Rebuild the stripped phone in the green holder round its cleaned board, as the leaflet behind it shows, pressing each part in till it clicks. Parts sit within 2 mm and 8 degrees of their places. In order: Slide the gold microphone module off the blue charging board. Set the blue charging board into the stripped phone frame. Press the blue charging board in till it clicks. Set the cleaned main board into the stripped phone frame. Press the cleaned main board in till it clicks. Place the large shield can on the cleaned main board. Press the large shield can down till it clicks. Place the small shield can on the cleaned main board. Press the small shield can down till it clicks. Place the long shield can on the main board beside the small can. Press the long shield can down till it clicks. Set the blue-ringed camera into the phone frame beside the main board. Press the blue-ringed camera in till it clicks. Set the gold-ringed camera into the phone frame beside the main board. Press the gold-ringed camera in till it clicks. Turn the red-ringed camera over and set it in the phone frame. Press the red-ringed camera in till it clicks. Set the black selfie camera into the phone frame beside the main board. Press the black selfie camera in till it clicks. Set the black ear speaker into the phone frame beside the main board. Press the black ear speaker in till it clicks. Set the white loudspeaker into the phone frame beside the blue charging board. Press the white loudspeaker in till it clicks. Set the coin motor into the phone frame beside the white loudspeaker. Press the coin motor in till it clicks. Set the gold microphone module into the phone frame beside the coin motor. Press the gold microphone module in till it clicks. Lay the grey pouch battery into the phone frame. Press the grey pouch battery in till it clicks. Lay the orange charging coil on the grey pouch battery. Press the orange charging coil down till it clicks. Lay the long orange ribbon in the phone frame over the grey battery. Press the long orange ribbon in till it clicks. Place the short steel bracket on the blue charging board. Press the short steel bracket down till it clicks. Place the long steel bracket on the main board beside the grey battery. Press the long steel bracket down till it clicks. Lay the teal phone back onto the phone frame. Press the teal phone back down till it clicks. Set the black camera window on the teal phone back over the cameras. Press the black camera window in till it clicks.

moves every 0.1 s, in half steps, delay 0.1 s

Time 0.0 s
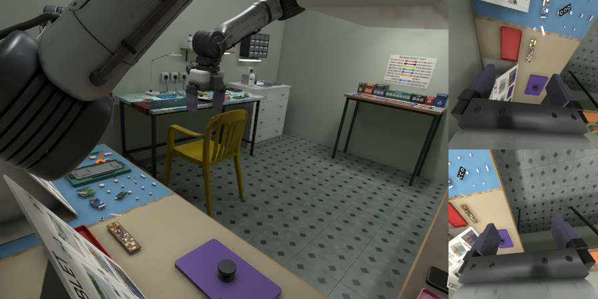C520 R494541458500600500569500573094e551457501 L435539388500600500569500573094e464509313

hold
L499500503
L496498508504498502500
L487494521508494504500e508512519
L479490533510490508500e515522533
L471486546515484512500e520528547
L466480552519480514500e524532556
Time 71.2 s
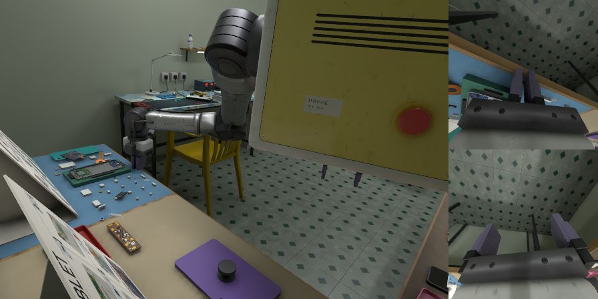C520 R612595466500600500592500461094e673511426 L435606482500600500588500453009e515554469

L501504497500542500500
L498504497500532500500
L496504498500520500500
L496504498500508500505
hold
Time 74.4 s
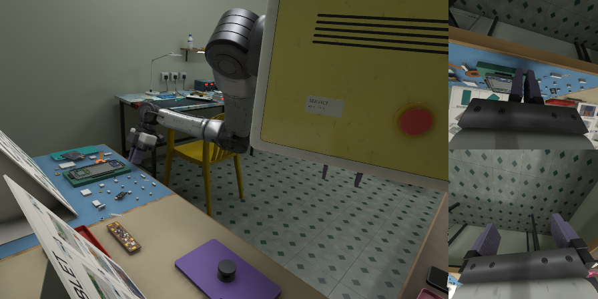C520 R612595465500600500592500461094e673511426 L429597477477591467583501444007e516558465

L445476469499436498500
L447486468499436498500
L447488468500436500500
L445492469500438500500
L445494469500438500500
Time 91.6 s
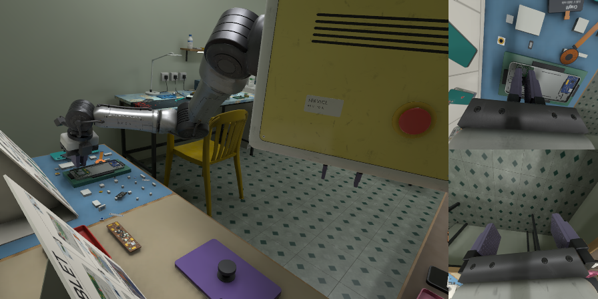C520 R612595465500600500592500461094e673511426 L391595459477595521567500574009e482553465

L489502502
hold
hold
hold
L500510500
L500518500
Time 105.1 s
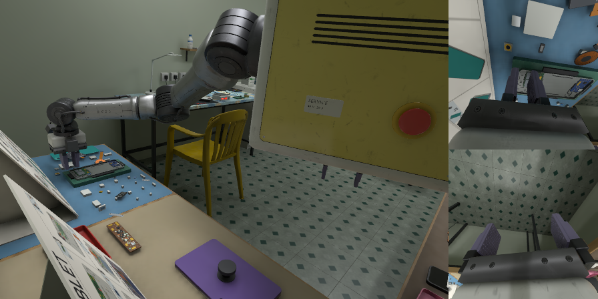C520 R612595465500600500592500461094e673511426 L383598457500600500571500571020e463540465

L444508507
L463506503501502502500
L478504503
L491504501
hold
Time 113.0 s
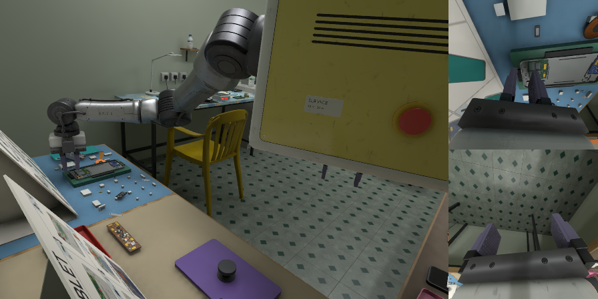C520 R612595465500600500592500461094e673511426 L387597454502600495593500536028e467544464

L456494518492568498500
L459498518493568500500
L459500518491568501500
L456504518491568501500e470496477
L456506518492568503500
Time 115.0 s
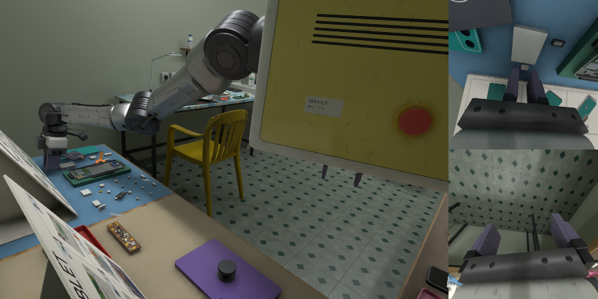C520 R612595465500600500592500461094e673511426 L367604463486598485573500431018e451546449

L500508500
L500506500
hold
hold
L500500500500500500491
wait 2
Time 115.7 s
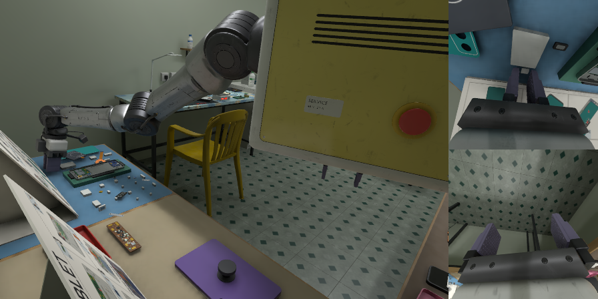C520 R612595465500600500592500461094e673511426 L367605463486598485573500431018e451546448

hold
hold
hold
hold
hold
L501484502
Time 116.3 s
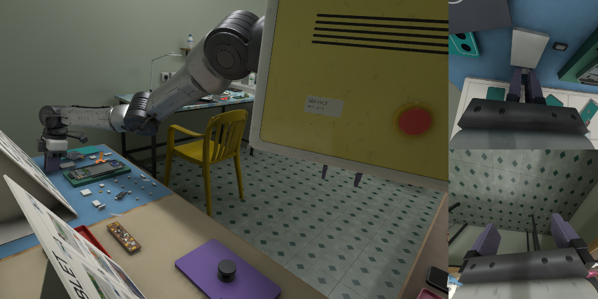C520 R612595465500600500592500461094e673511426 L367605463486598485573500431011e451546448

L507466503498500504500
L532454507484500516500e567526542
L564454517469500529500e609550550
L590462526458500538500e628564536
L596470527454500543500e627566513
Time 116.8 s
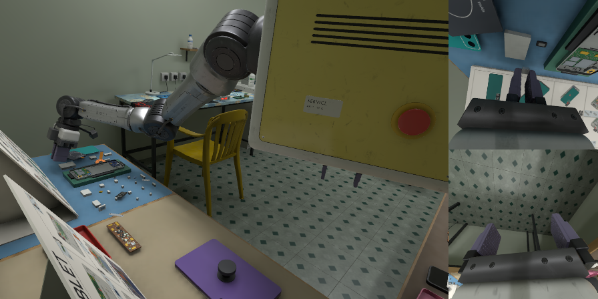C520 R612595465500600500592500461094e673511426 L378595466469589467573500431011e470554457

L595478525453500544500
L595482525453500544500
L597488526451500545500
L597494526451500545500
L596502524453500544500
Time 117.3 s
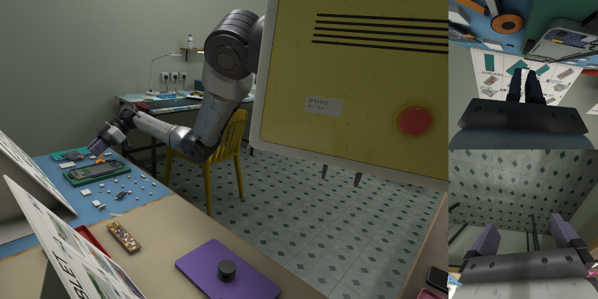C520 R612595465500600500592500461094e673511426 L403590473440550437572500431011e496568452

L595508525453500544500
L595512525451500545500
L592516525453500544500
L578520519461500539500
L559520516471500529500
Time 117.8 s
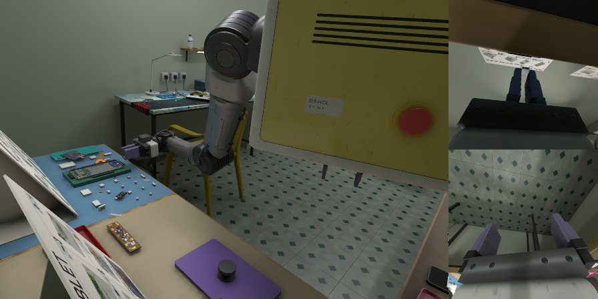C520 R612595465500600500592500461094e673511426 L427593479431497428572500431011e502573447

L533518509482500517500
L514516503
L502512499
hold
L500500500
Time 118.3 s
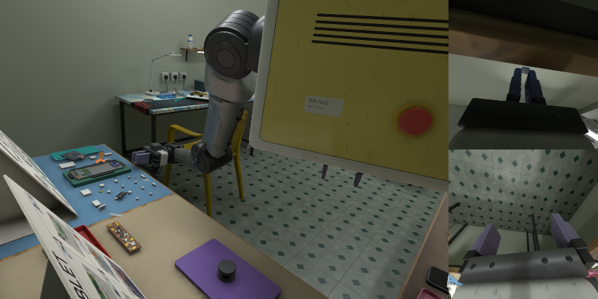C520 R612595465500600500592500461094e673511426 L431597480431486428572500431011e501572448

hold
L500502500498500501500
L500510500
L500516500
L500516500
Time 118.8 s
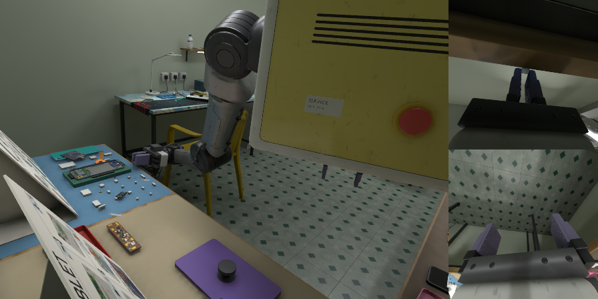C520 R612595465500600500592500461094e673511426 L431598480432485429572500431011e500572449

L500514500
L500512500
L500508500
L500504500
L500502500502500499503
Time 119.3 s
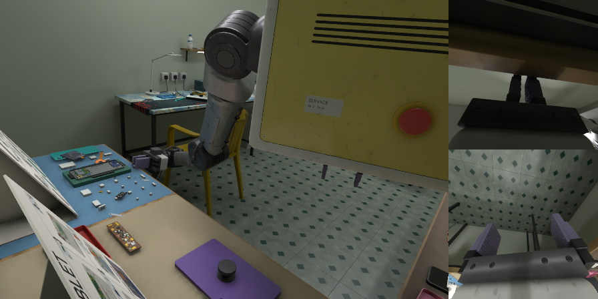C520 R612595465500600500592500461094e673511426 L431601480432485429572500431011e498571450

hold
hold
L500498500
L500492500
L500488500
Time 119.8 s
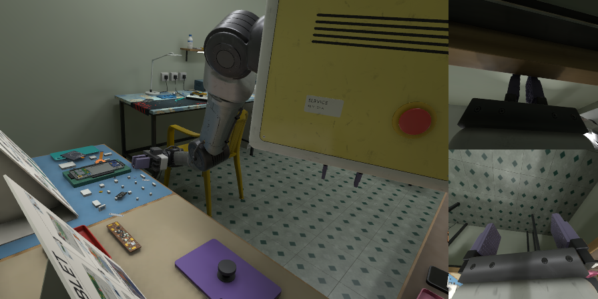C520 R612595465500600500592500461094e673511426 L431600480432486428572500431014e499571449

L501488502
hold
L500498500
hold
hold
L496500498509500489504
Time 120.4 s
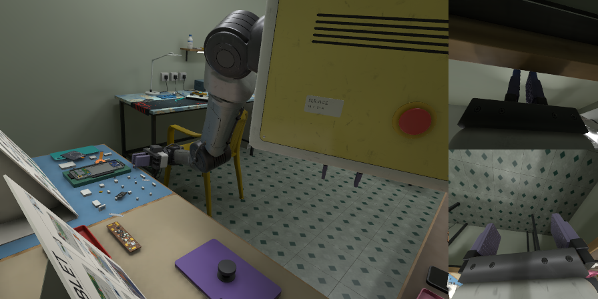C520 R612595465500600500592500461094e673511426 L431598480431486428572500431014e500572449

L495500496523500477500
L497500495529502471500e544508494
L498502497529502471500
L498502497527502472500
L495502496528502474500
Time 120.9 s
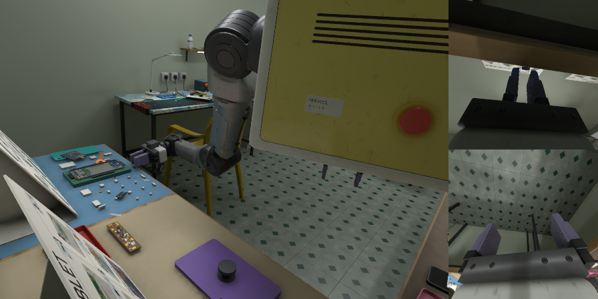C520 R612595465500600500592500461094e673511426 L430599479431519430571499430018e509573447

L494504495527502472500
L495504496527502472500
L496504498529502471500
L498504497529502471500
L497504495527502472500
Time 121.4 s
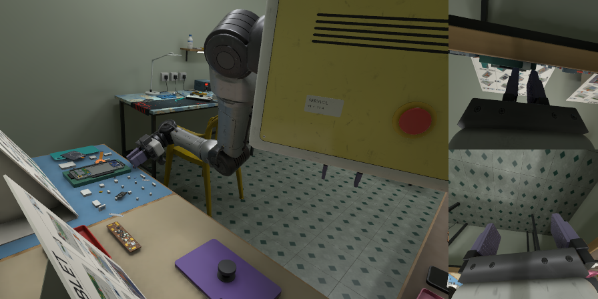C520 R612595465500600500592500461094e673511426 L429600478440553440570499428018e515572449

L495504496527502472500
L495504496529502471500
L496506498530502473500
L496506498528502474500e505484521
L498506497525502473500
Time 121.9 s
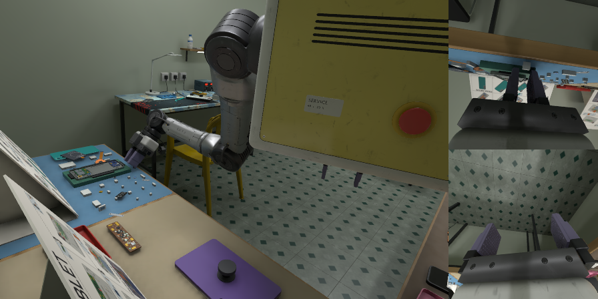C520 R612595465500600500592500461094e673511426 L428601477456580459568500427018e517569453

L499506498516500482500
L500508500
L500508500
hold
L500502500
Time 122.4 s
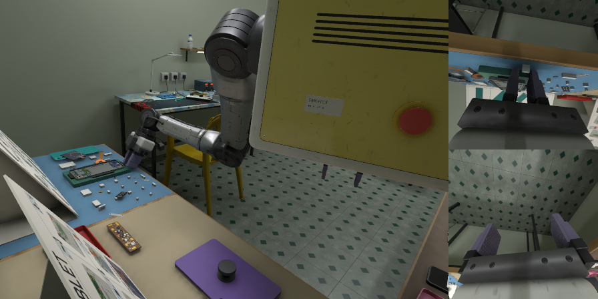C520 R612595465500600500592500461094e673511426 L428603477462586465568500427018e516568454

L500500500500500500491
hold
hold
hold
hold
hold
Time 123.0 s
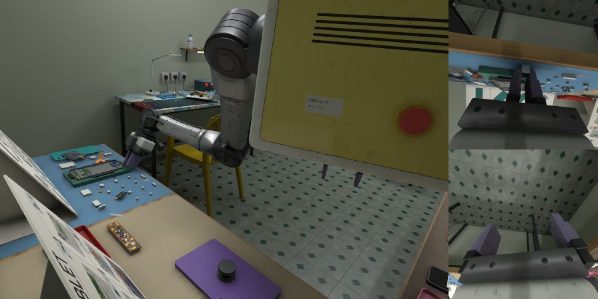C520 R612595465500600500592500461094e673511426 L428603477462586465568500427011e516568454

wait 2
L500484500498500501500
L500468500496500505500
L502460503482500520500
L506464505467500537500
L508474504458500545500
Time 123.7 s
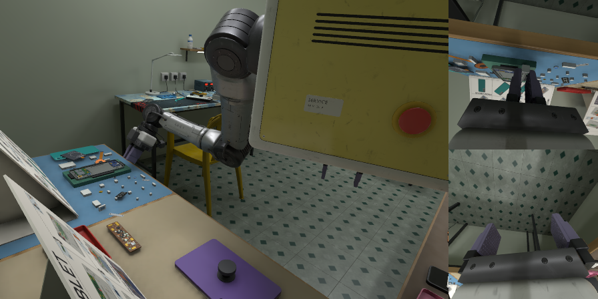C520 R612595465500600500592500461094e673511426 L428596478451575455568500427011e518569453

L505482504457500546500
L503488505457500546500
L503494505457500546500
L505502504457500546500
L505506504458500545500
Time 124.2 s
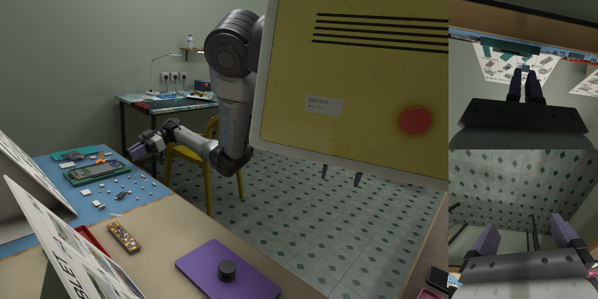C520 R612595465500600500592500461094e673511426 L430593479430526434568500427011e513574446

L505506504465502538500
L502506503473502531500
L501512502484500518500
L500514500493500507500
L500508500498500501500
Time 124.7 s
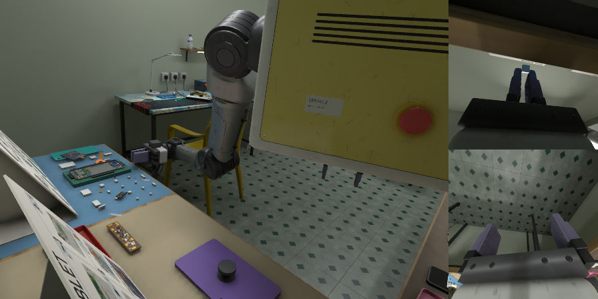C520 R612595465500600500592500461094e673511426 L430596479427495432568500426011e506574445

hold
hold
hold
L501510502
L501518502
L500518500
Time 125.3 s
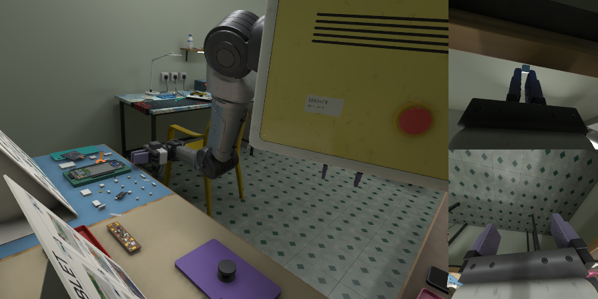C520 R612595465500600500592500461094e673511426 L430597480426495432568500426011e505574445

L499514498
L500510500
L500508500
L500506500
L500504500500500500503
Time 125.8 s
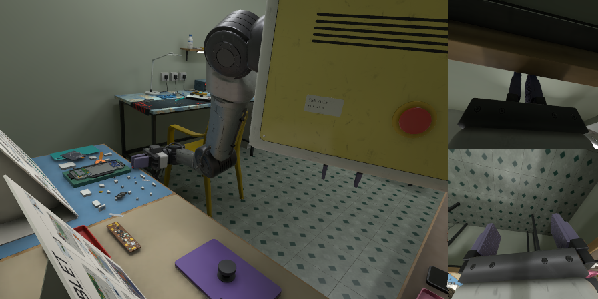C520 R612595465500600500592500461094e673511426 L430600480427495432568500426011e504574446

hold
hold
hold
L500498500
hold
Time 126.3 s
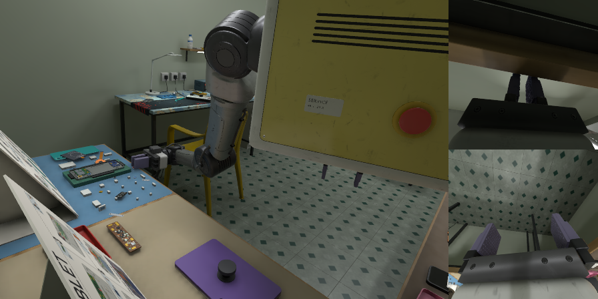C520 R612595465500600500592500461094e673511426 L430601480427495432568500426014e504574446

hold
hold
L500486500502500496504
L500474500508500490500
L500474500523500477500
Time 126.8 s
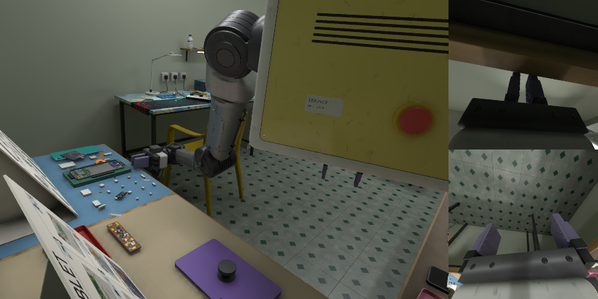C520 R612595465500600500592500461094e673511426 L430598480426497432568500426014e506574445

L501480502536500464500
L502486503542500455500e555488521
L502494503542500452500
L501500502543500454500
L501502502542500455500
